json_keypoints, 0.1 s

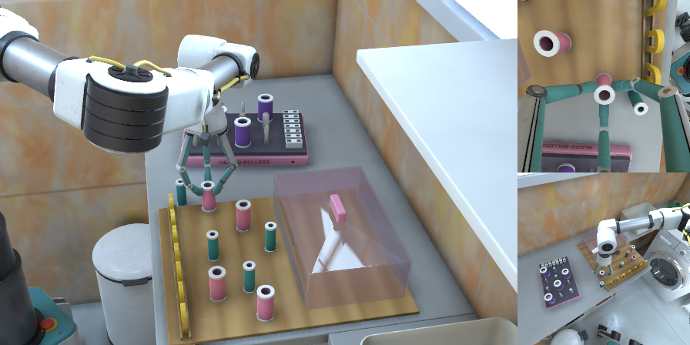R 357 -402 885, 0 0 -100, -33 94 0, 24, tips 0 -17 199, 16 10 199, -17 10 199. Base. Camera -328 -1226 1678, 58 57 -58, 71 -71 0
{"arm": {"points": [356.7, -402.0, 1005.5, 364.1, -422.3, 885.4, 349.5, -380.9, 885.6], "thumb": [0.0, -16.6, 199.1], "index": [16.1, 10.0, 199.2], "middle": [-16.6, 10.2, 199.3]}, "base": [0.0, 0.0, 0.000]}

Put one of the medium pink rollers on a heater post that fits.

{"arm": {"points": [363.2, -397.6, 1036.1, 368.3, -411.0, 916.1, 358.6, -383.4, 916.2], "thumb": [0.0, -6.3, 195.3], "index": [2.8, 1.2, 194.6], "middle": [-4.1, 2.2, 195.0]}, "base": [0.1, 0.0, 0.000]}
